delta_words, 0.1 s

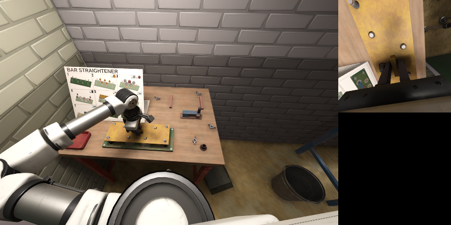R -158 551 348, 0 100 0, -7 0 -100, 19. Base. Camera 629, 0 76 65, 100 0 0

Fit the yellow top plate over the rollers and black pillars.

R near 1 tipaway 0 open 4 B500500500
